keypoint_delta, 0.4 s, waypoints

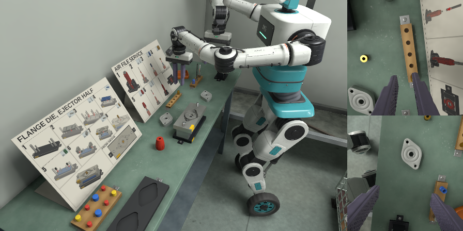R 221 526 1193, 0 100 0, -90 0 43, 95. L 26 598 1114, 2 100 1, -90 1 43, 26. Base. Camera 706, 0 59 80, 100 1 0

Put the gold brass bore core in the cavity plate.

R500500499500501501500501501 L500545535496499499496500499 B500500500
